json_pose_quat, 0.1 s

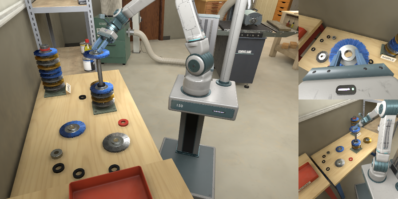R 132 -540 377, 66 -39 -64, -51 -86 0, 44. Base. Camera 1102 28 730, -82 -23 -52, -28 96 1
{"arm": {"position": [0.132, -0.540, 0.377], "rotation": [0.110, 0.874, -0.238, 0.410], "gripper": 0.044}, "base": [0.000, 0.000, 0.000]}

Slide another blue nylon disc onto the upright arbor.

{"arm": {"position": [0.122, -0.542, 0.373], "rotation": [0.111, 0.873, -0.239, 0.410], "gripper": 0.034}}
